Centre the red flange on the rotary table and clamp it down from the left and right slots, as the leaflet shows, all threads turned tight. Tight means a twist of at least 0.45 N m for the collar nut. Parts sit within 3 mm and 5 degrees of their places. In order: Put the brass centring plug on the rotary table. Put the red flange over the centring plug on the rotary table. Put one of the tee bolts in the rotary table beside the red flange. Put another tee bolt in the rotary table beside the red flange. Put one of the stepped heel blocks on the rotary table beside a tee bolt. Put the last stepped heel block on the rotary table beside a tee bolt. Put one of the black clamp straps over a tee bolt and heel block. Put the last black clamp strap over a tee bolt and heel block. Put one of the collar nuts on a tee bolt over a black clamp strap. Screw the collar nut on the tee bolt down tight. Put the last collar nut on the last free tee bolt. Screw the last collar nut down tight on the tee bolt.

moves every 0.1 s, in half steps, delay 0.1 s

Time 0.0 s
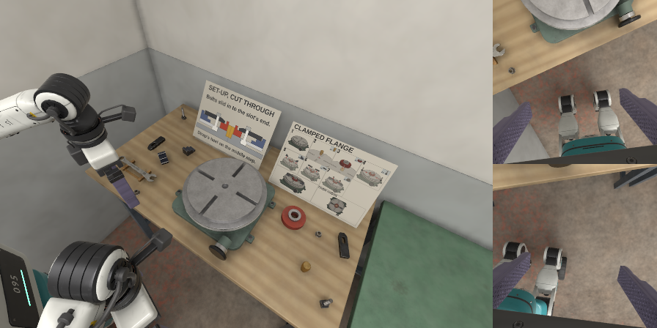C551 R458644267500600500565500424128e447599196 L427628331500600500566500425128e358591325

hold
B505500499
B516500495
B531500490
B545499485
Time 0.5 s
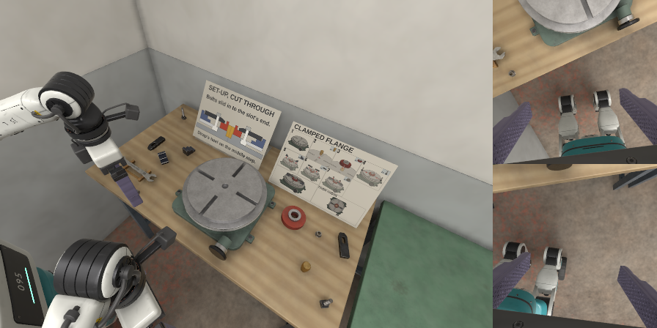C551 R461643269500600500565500424128e449599198 L431628333501600500565500424128e361591326

B554499483
B557499482
B554499482
B547499484
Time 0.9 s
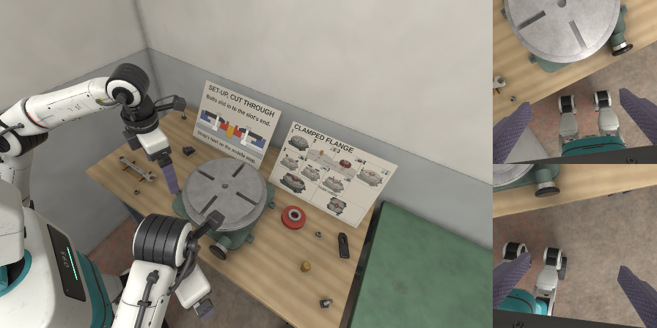C551 R480644278500600500561500420128e463599207 L453629344500600500561500421128e381591339

B536500488
B521500494
B509500501
B511500514
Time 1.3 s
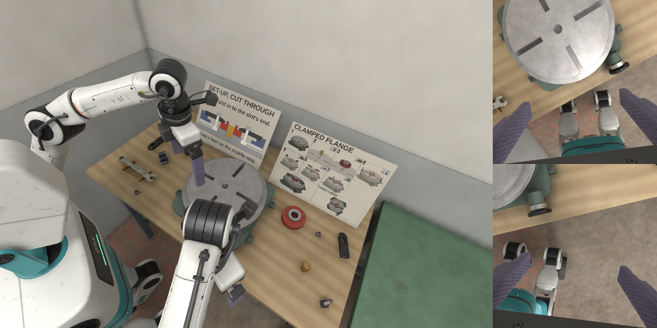C551 R492644283500600500558500419128e473599213 L467629350500600500559500419128e397591349

B525501531
B542502547
R506504509 L505506510 B553502557
B556503560
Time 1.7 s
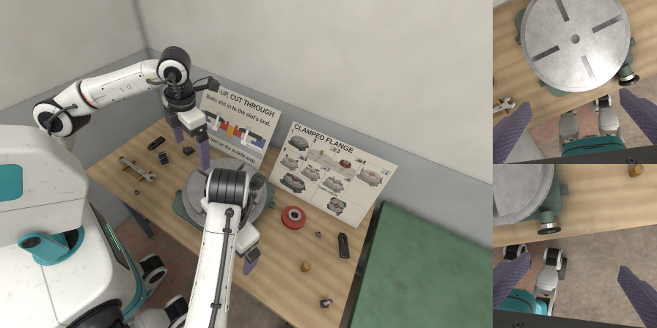C551 R500644302500600500566500425128e486599227 L468628366500600500567500426128e399591356

B552503557
B543502548
B530501534
B514500516
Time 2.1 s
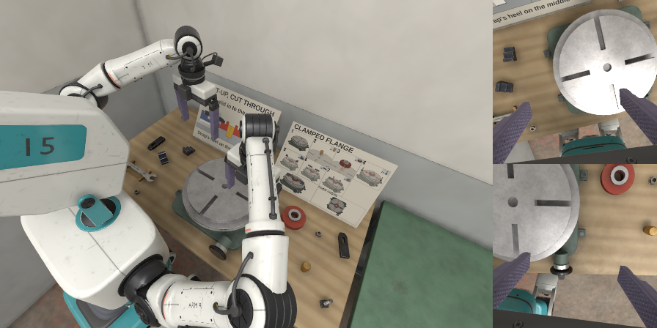C551 R511644336500600500578500437128e511599261 L469629393500600500578500437128e402591373

R497498493 L500496493
hold
hold
hold
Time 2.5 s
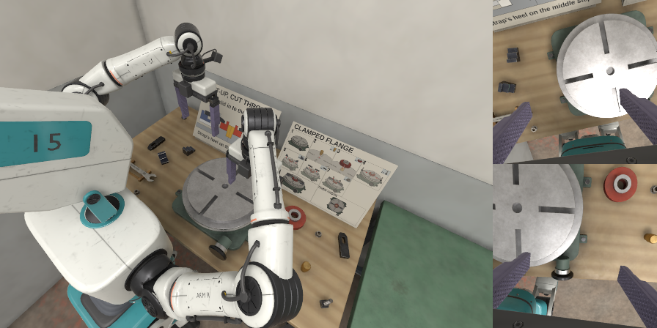C551 R511643337500600500578500438128e514599266 L469628394500600500579500438128e403591375

hold
L498500499
hold
hold
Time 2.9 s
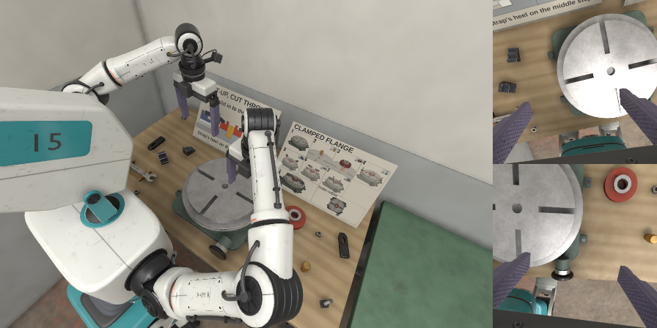C551 R511644338500600500578500438128e514599266 L469628394500600500579500438128e403591375

hold
R500494500 L500494500e500494500
R500482500e500482500 L500482500e500482500
R500468500e500468500 L500468500e500468500
R500456500e499458502 L500456500e503462499
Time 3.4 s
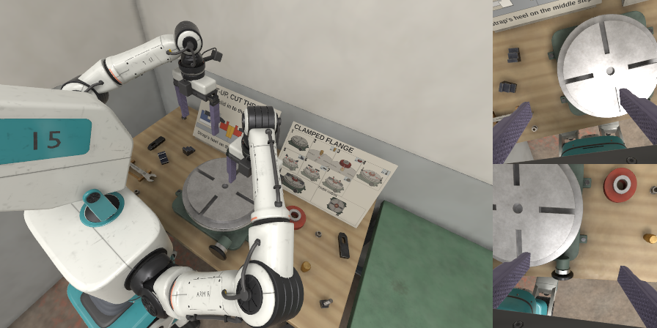C551 R512642338500600500578500438128e514597266 L469627395500600500579500438128e403589375

R500446500e496454502 L500448500e507462500
R500452500e497456501 L500452500e504462500
R500460500e500460500 L500460500e500460500
R500462500e500462500 L500462500e500460500
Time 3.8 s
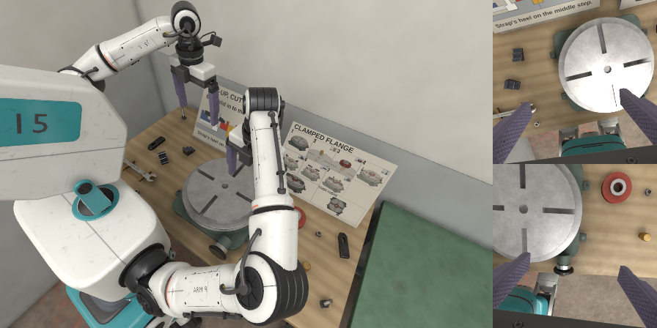C551 R512631338500600500578500438128e513588267 L469616395500600500579500438128e404581375

R500462500e500460500 L500460500e500460500
R500462500e501460498 L500462500e500458500
R500460500e501460498 L500460500e500458500
R500458500e500460500 L500458500e500458500
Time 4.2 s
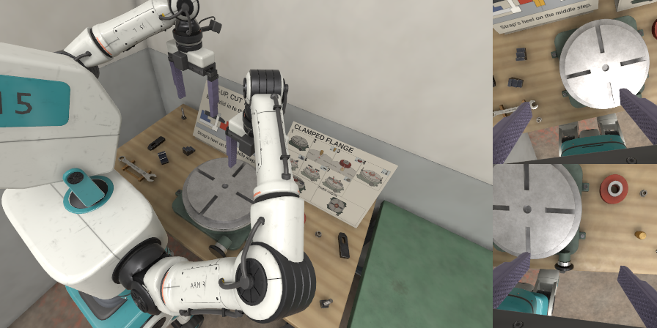C551 R512623338500600500578500438128e513579267 L469608394500600500579500438128e404572375

R500460500e500460500 L500460500e500458500
R500464500e501460498 L500464500e497458501
R500472500e504462498 L500470500e492456502
R500484500e504476498 L500484500e493470500
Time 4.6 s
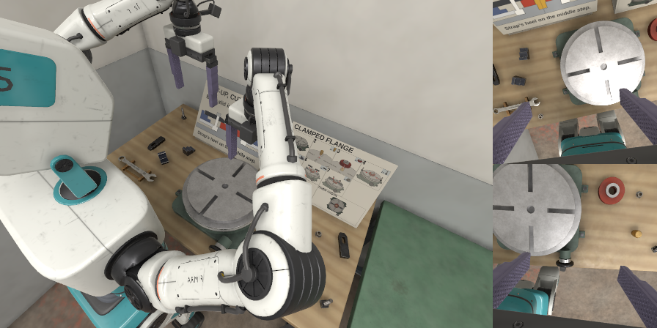C551 R511614338500600500578500438128e513570266 L469599394500600500579500438128e404563375

hold
hold
hold
L500498500
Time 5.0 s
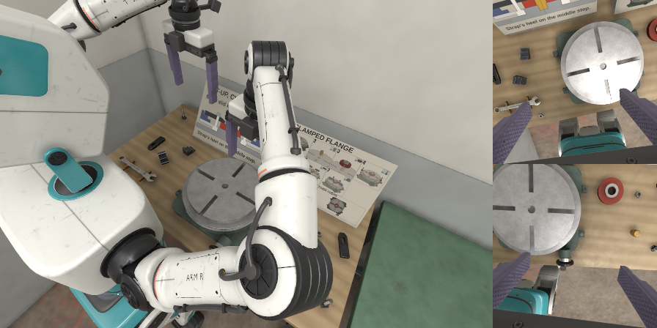C551 R512612338500600500578500438128e514567266 L469597395500600500579500438128e403559375

hold
Re492492497
Re480482494
Re469476492
Re465474495
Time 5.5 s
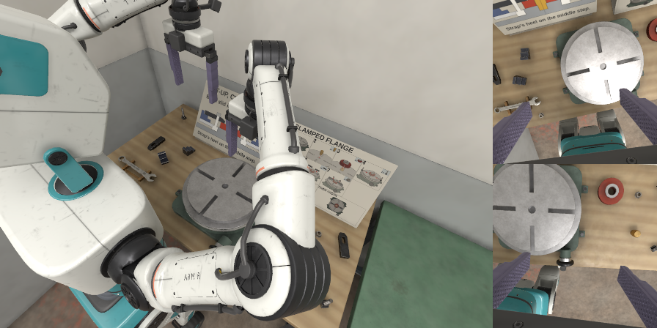C551 R512612338500600500578500438128e512565266 L469597395500600500579500438128e403559375

R501500498e467476493 L499502502500500500460
R509518482e498502477 L490518522503498499460e480498523
R517540459e528534456 L479540551506494499460e459500550
R527560439e538552437 L471562574507490500500e445508574
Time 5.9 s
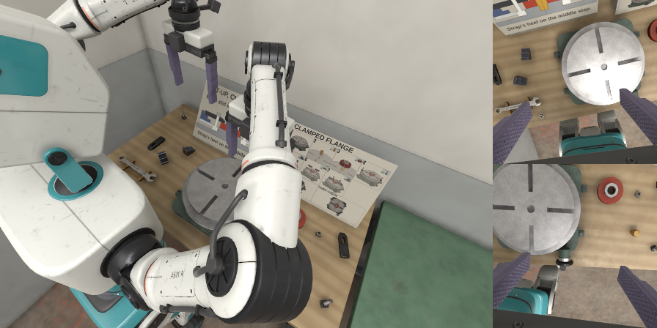C551 R512614336500600500578500438128e507562263 L468599396500600501579500439128e401559377

R532572428e531556425 L465572589508488498460e441518581
R533578422e525562421 L463576595509488496460e442520572
R533578422 L463576595509488496460e448526566
R535578420 L463576595511488498500e452530560
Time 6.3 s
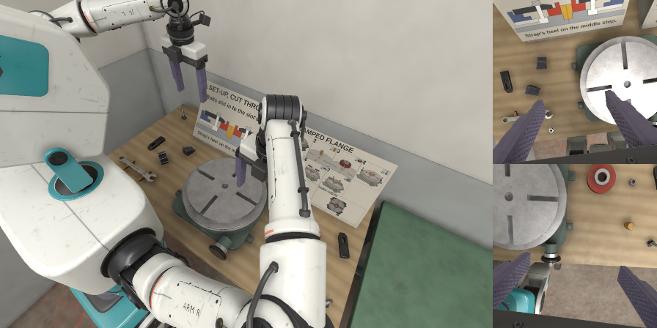C551 R519629321500600501578500438128e514575247 L461613415501600507584503445088e389562393

R535576423 L462576592511490498500e456538557
R526556441 L473556568508492498500e469530542
R514532466e508550477 L484530540
R508518479e499520487 L490516522503498499500
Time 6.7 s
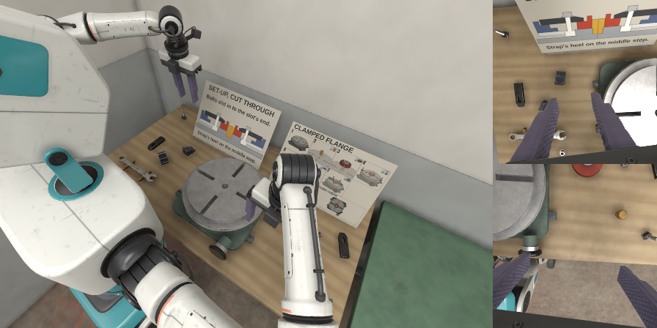C551 R525644306500600501579501438128e520597233 L454629433502599514588504452048e380569405

R507514481e498518489 L491516518503498499500e492512512
R507514481e502528489 L493516519503496499500e492516516
R508516484 L493516519e492516516
R508516484 L493514519503498499500
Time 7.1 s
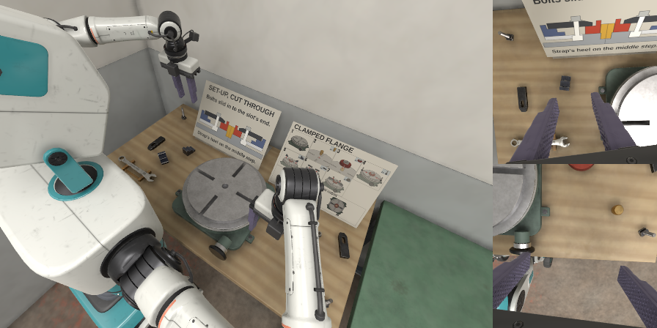C551 R527648302500600500578500438128e521603230 L452632438503599515589505454048e378572408

R506516483 L493516519503498499500
R507516481500502500500e513562501 L492516521
R508518484498500499500e503536495 L490518522501496498500
R510522480498498499500e467466467 L489522529503496499500
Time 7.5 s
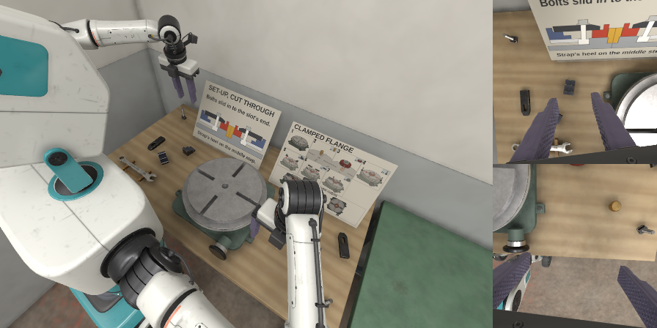C551 R529651298500600501578500437128e523615230 L450636442503599517589505456048e376574410

R511528471e441430448 L486528534503496499500
R512530467e439438454 L484528537504496498500e485522519
R512530470e449454465 L486528536504496498500e483528523
R512530470 L486534541506494499500e485526519
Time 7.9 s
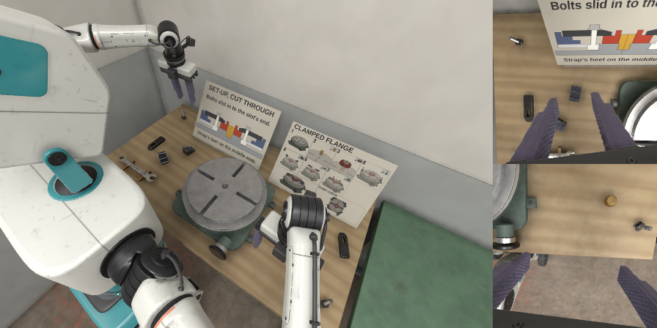C551 R531657293500600500579500438128e514606222 L447641449503598519591505459048e374577413

R515534465 L476550560507492497500
R518540464500500500460 L466568583508490495500e475548532
R529544488500498500460 L463576595509490496500e478556534
R543550518500498500460 L462578597510488495500e482552529
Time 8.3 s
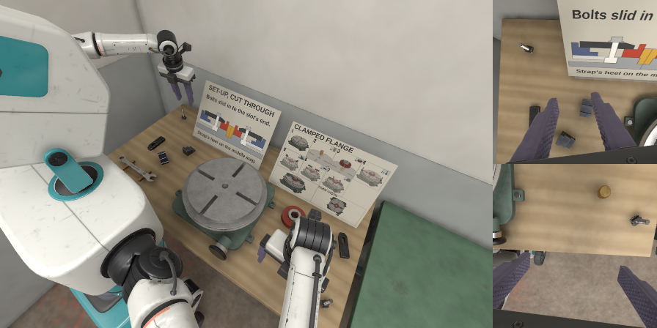C551 R534665286500600500579500438128e505601217 L442652462504597523593505464048e370585418

R557562537500496500500 L463578595510488495500e480560528
R564570545501494498500 L463576595510490495500
R567574548499494497460 L462576597510490495500
R568574546499494497478 L463576595510488495500
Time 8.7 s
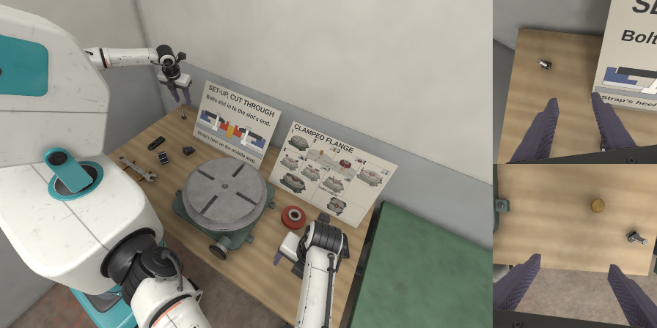C551 R546678292499600500581501441088e516608223 L434669483505595530596504472048e366598424

R568574546501494498500 L464576593510488495500
R564570545501494498500 L463572591512490493500
R553558536 L469560578509492494500
R541542529499498497500 L478546560508494495500
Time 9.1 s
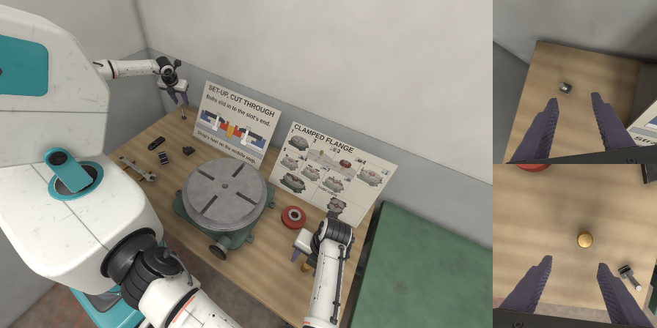C551 R560694302499600500583501445066e527626234 L425686503506593537598501481048e368609427

R524522515501498498500 L491524532
hold
hold
hold
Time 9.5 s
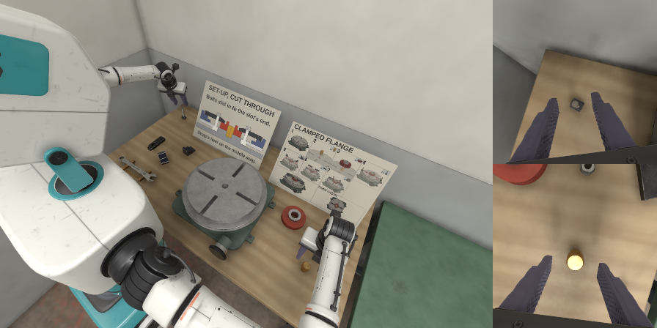C551 R565700305499600500584501446066e529633239 L422692511507591540599500483048e370615428

R500522500
R500542500
R500550500
R500544500501500498460
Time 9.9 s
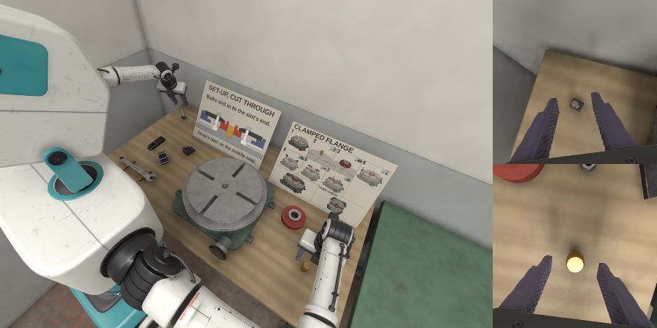C551 R565704305500600500584500446066e529634239 L422692511507591540599500483048e370615428

R501528498500500500460
R501510498500500500460
R500500500500500500460
R498498499500500500468
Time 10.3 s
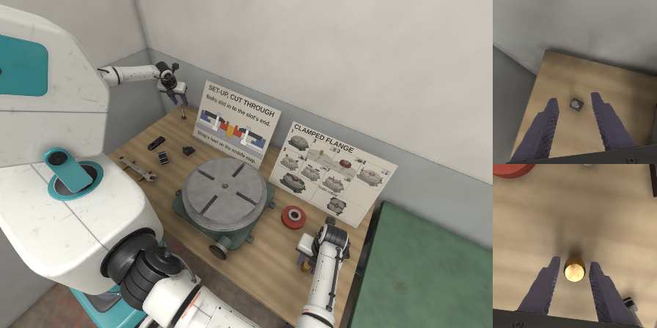C551 R565711305500600500584500446032e529636240 L422692511507591540599500483048e370615428

hold
hold
hold
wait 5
R495460504500498500500
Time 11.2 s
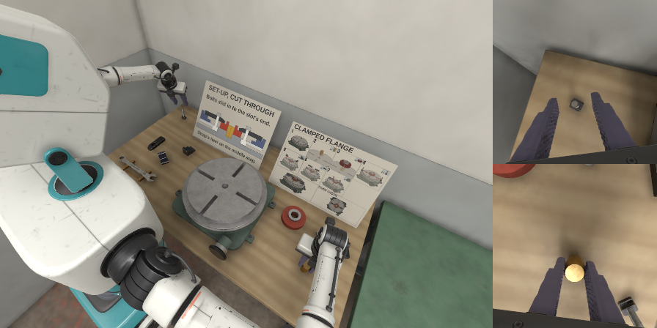C551 R565711305500600500584500446029e529635239 L423692511507591540599500483048e370615428

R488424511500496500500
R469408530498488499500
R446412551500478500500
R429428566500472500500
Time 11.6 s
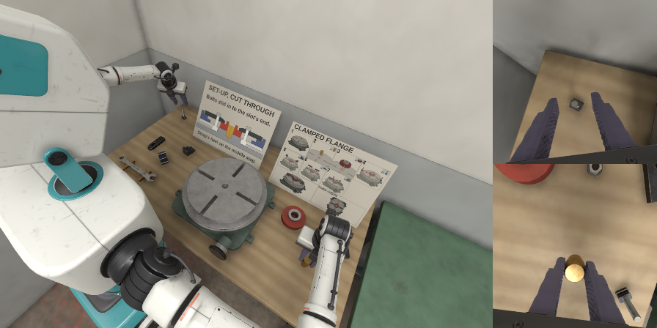C551 R562698308500600500586500449029e530634240 L422692511507591541599500483048e370615428

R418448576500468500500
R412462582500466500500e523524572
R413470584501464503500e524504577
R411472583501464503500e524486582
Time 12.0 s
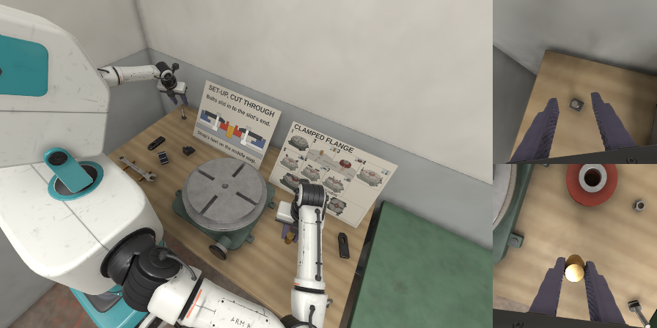C551 R545685324501600500596499471029e534639253 L423692511507591540599500483048e370615428

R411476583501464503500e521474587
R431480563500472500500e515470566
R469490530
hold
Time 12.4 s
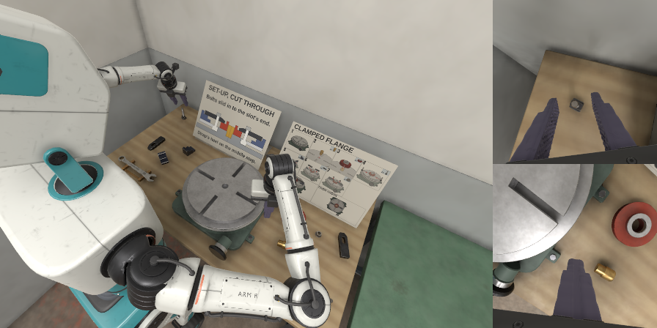C551 R527680340501600499600499496000e538635270 L422692511507591540599500483048e370615428

hold
R516518489507476514540
R527530480515456524540
R524524482513468518540
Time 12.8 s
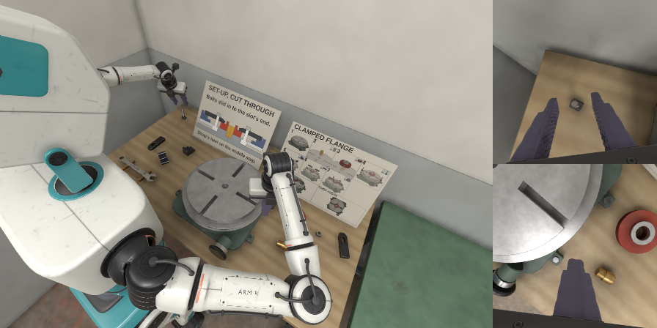C551 R528681341497600501600503503000e538635268 L422692511507591540599500483048e370615428

R509508494506488506540
R499500502500498500540
R503502499501496503540
R520520487514472516528
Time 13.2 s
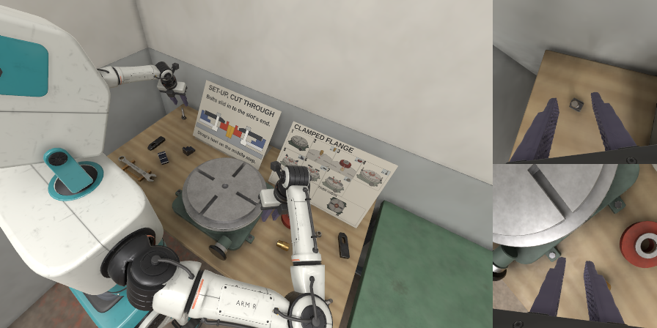C551 R530684338488599506598511518038e537635262 L422692511507591540599500483048e370615428

R539540473527446529500
R547548464538436534500
R549546465544434531500
R549544467549438527500
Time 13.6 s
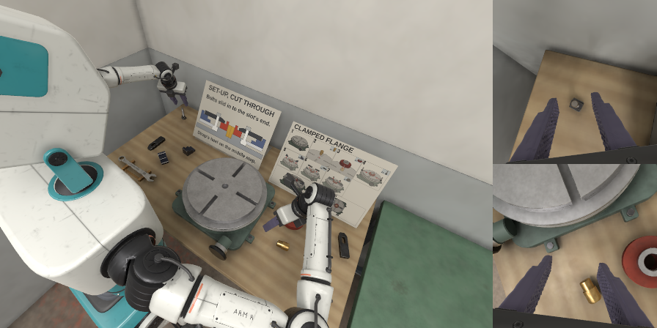C551 R537691333467593515583522551066e535636253 L423692511507591540599500483048e370615428

R548544466553442525500
R543538470551450521500
R534530477542462515500
R518516487525478506500
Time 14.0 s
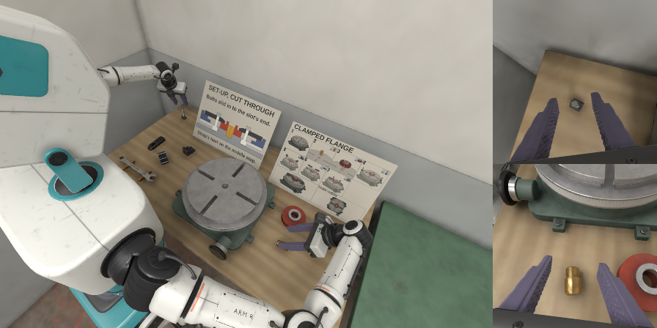C551 R547700326440575527550508586066e534642255 L423692511507591540599500483048e370615428

R505506496
hold
hold
hold
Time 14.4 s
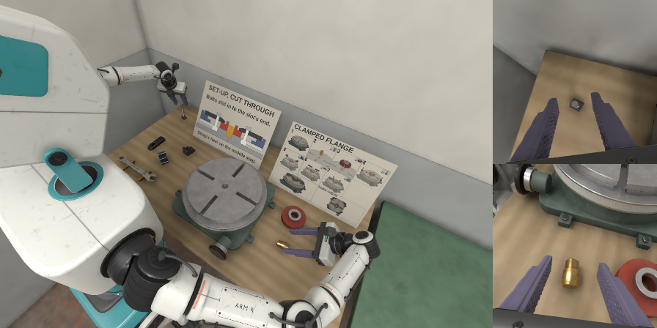C551 R549702325435570529541500591066e534645259 L422692511507591540599500483048e370615428

hold
R503500499
R503502499
hold
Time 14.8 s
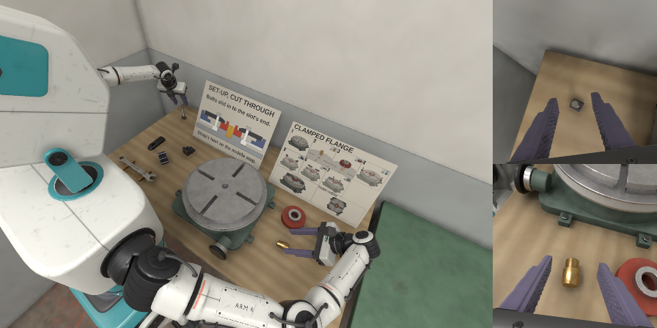C551 R550702325436571529541500591066e534645259 L422692511507591540599500483048e370615428

hold
hold
R500524500
R498550499500498500500
R497560498
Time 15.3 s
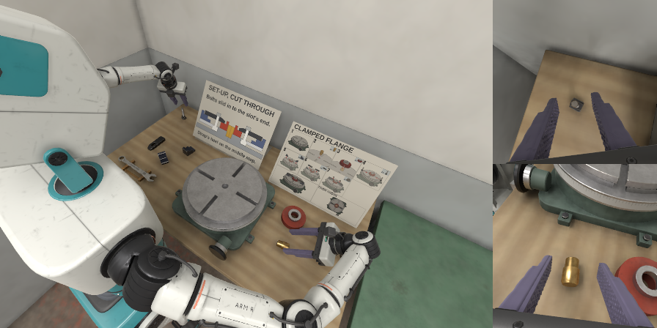C551 R550704325436571529541500591066e534646260 L422692511507591540599500483048e370615428

R498552499500498500460
R498532499500498500460e500506512
R500514500500500500460
hold
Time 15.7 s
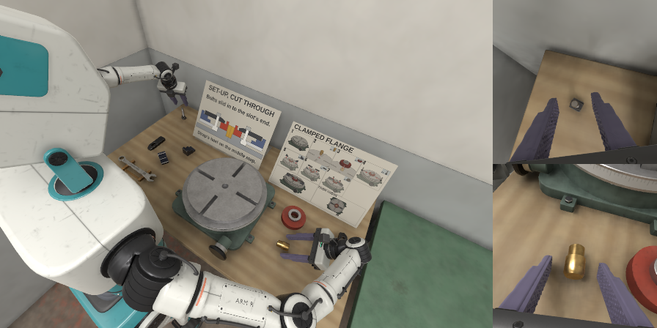C551 R549715324435570528539500592066e534650263 L423692511507591540599500483048e370615428

R500500500500500500460
R500498500500500500471
hold
hold
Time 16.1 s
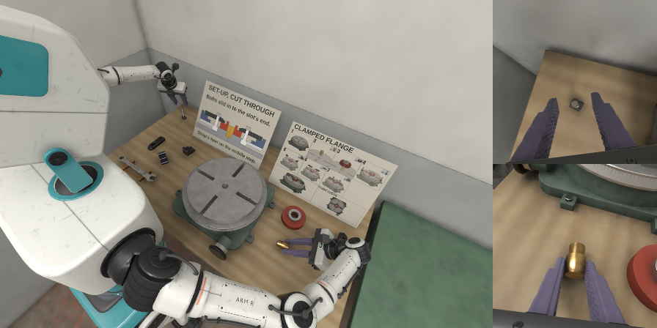C551 R549715324435570528540500592029e534649263 L422692511507591540599500483048e370615428

hold
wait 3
R498498499
hold
hold
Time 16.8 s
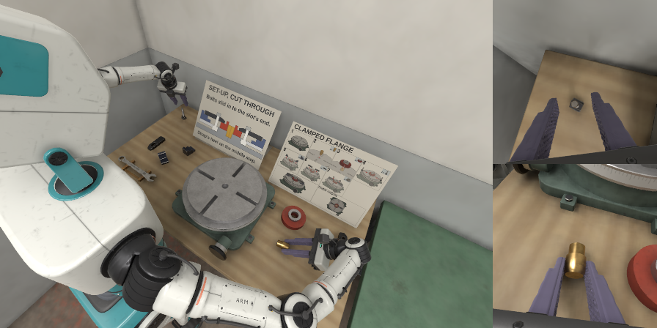C551 R549715324435571528540500592029e534649263 L423692511507591540599500483048e370615428

R499498502
hold
R500492500
R500464500501500498500
R497432501502498497500
R490404508504496493500
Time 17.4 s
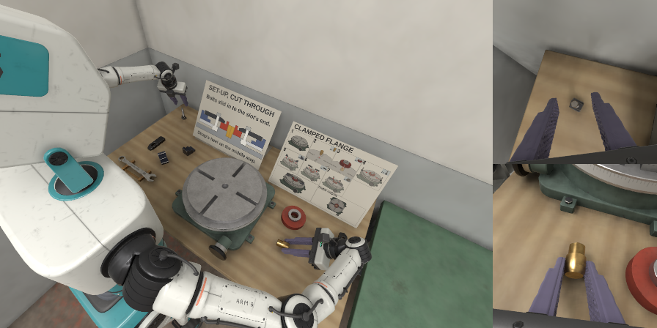C551 R549712324435571528540500592029e534648261 L423692511507591540599500483048e370615428

R481392519509494487500
R466398531513490475500
R453408541517486466500
R441424552521482456500
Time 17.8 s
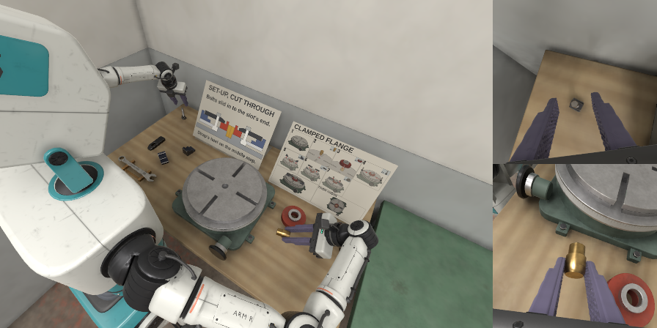C551 R545691328443577530535490593029e534639252 L423692511507591540599500483048e370615428

R433438560523478449500
R425454566524474444500
R421464568522470440500e505492510
R419474571517468437500e518506547
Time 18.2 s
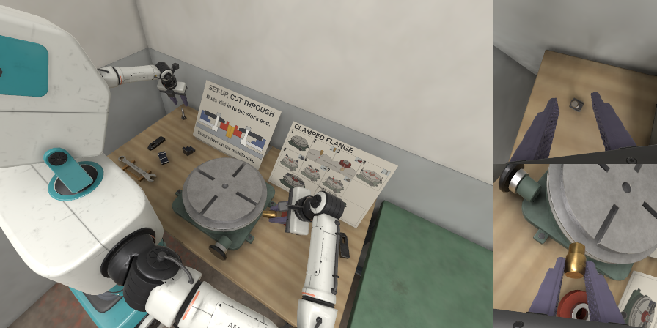C551 R531678340471589536511466593029e532633245 L422692511507591540599500483048e370615428

R420480573513468435500
R420484573510468433500
R420482573507468433500
R419480574503470433500e503504692
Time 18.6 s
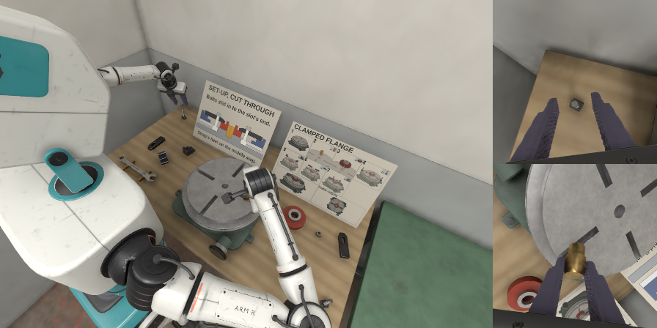C551 R514673356507591542470462588029e537637263 L422692511507591540599500483048e370615428

R420482573498472432500e484460703
R425496566498476437500e459428690
R434514555495480445500e445422660
R459536535494486465500e451442602
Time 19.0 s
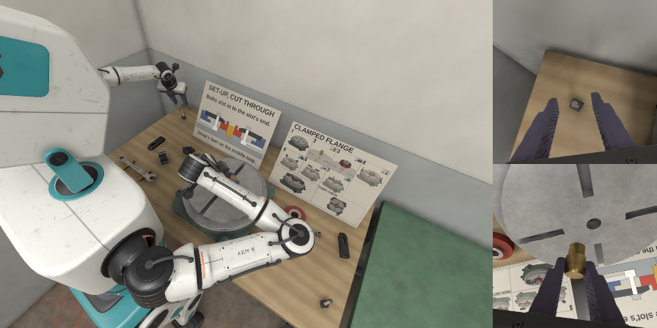C551 R497671371542578546439486578029e534630305 L422692511507591540599500483048e370615428

R480548516496492483500e468466551
R493534503e490482515
R498512499e496496502
hold
